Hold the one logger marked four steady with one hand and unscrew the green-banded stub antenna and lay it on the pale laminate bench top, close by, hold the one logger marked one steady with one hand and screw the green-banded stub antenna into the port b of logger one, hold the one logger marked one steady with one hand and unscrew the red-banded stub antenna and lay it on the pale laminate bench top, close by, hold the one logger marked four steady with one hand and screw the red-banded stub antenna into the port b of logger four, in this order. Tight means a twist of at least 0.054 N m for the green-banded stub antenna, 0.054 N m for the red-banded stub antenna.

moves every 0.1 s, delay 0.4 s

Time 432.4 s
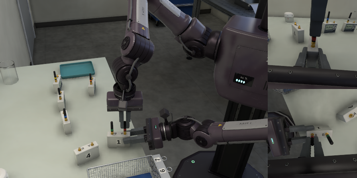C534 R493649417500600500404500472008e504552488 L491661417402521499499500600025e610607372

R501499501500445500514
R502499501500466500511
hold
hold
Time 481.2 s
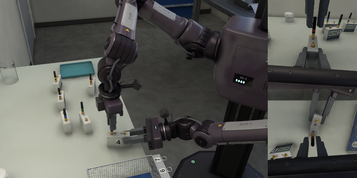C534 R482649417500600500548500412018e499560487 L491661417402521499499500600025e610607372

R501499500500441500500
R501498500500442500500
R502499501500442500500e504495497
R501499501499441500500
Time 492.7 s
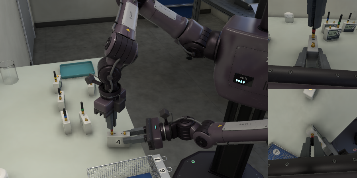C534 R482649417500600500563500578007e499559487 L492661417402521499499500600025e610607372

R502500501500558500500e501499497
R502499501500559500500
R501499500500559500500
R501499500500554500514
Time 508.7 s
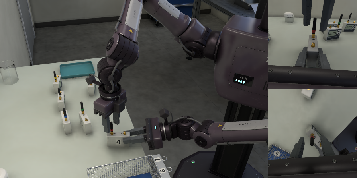C534 R482649417500600500537500593041e503553485 L491661417402521499499500600025e610607372

R504522501500500501460
R502512501
hold
hold
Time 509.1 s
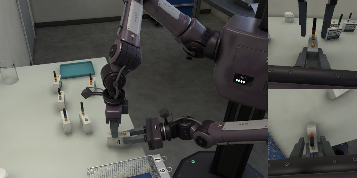C534 R486656417500600500499500600041e502554484 L492661417402521499499500600025e610607372

hold
hold
hold
hold
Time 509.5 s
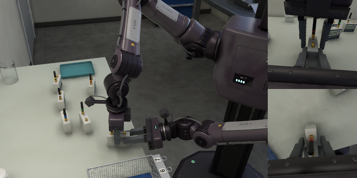C534 R487662417500600500499500600041e501556482 L491661417402521499499500600025e610607372

L501499500500500500525
hold
hold
hold
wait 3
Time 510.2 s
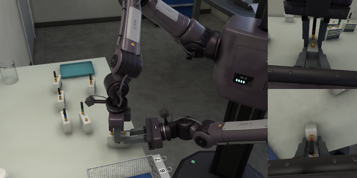C534 R487662417500600500499500600024e501556482 L491661417402521499499500600025e610607372

hold
R501497500 L505498500
R501493500 L510497500
R498491498500498500500 L516496501
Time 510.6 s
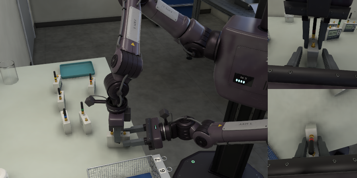C534 R487662417500600500499500600024e501556482 L491661417402521499499500600050e610607372

R492493495500494500500 L521495501
R483496489500489500500e497505486 L522495501
R474498482500483500500e494512480 L518496501
R469499479500480500500e494514475 L511497500e503495497
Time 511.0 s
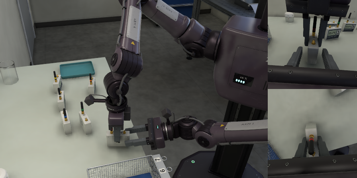C534 R486660416500600500498500600024e501555482 L495661417402521499499500600050e612606370

R468499478499480500500e497511471
R468498479499480501500e498511470 L502499501
R470498480500480501500e500512468 L502499501
R478501484500485501500e502510472
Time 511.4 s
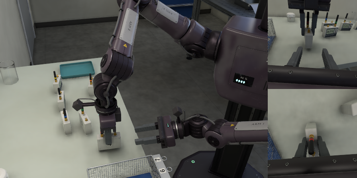C534 R475660409500600501474500597024e500559475 L502659417402521499499500600050e615603367

R489507491499492501500e501508483
R497507498499497500518
R500503502
hold
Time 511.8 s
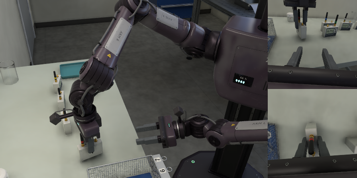C534 R463660401500600501451500587024e499562465 L503659417402521499499500600050e615603367

hold
hold
hold
hold
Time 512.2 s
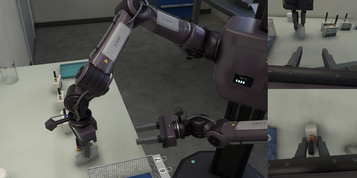C534 R461662400500600500446500584024e500564462 L503659417402521499499500600050e615603367

hold
R502488500
R501475500e503495499
R502464500e504492500
R502457501e508487499
R502454501e512484495
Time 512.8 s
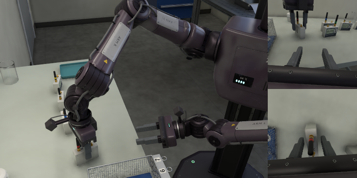C534 R461662400500600500447500585042e499564462 L503659417402521499499500600050e615603367

R501455501e513486492
R501462500e508493491
R501472500e503500492
R501486501e500502493
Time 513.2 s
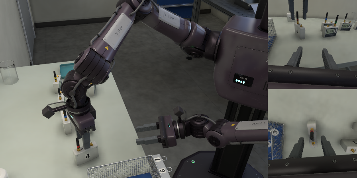C534 R461645400500600499447501585042e503557463 L503659417402521499499500600050e615603367

R501496501e500502494
R502499501e500502494
hold
hold
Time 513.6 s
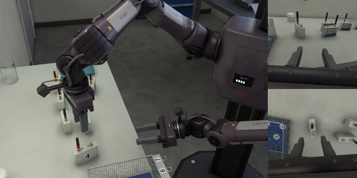C534 R461631400500600499447501585042e505554462 L503659417402521499499500600050e615603367

hold
hold
hold
hold
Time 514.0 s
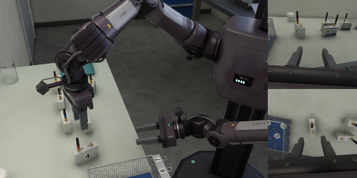C534 R461631400500600500447500585042e505555462 L503659417402521499499500600050e615603367

hold
hold
hold
hold
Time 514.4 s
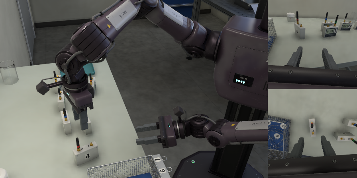C534 R461631400500600500447500585042e505555462 L503659417402521499499500600050e615603367

hold
hold
hold
hold
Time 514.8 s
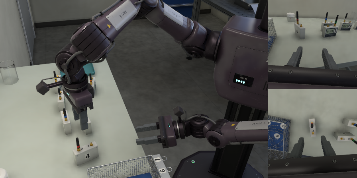C534 R461631400500600500447500585042e505555462 L503659417402521499499500600050e615603367

done
